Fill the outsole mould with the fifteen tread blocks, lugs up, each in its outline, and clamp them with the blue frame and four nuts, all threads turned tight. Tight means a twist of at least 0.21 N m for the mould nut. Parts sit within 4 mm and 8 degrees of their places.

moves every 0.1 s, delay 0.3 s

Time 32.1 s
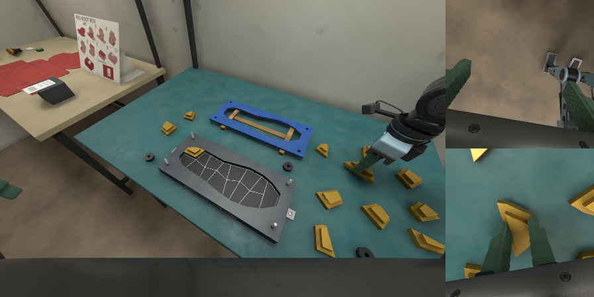C552 R598591303500600500582500558021e642545240 L387570275500600500600500500110e353539210 E500552

R442484484500527500500e481491536
R440494484500527500500
R439498484500527500500
R440501483500527500500
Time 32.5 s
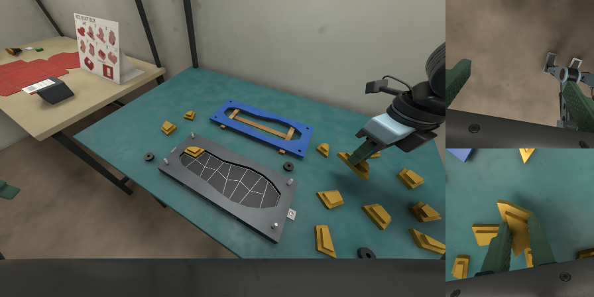C552 R579575297500600500595499531021e638540249 L387569274500600500600500500110e353538210 E500552

R439500482500528501500e462491542
R441501483501527501500e459488539
R448504485500524500500
R455509487500520501500
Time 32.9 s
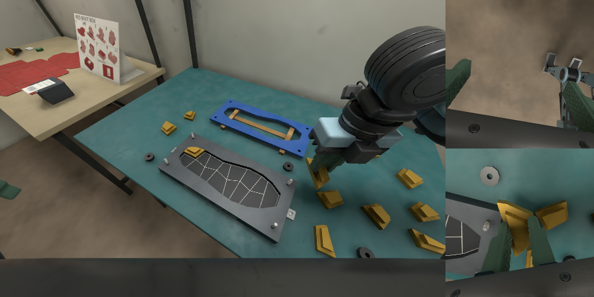C552 R553576290501600500600499491021e626538267 L387569275500600500600500500110e353539210 E500552

R471516492500514501500
R485520496500507501500
R494517498500503501500
R498512499
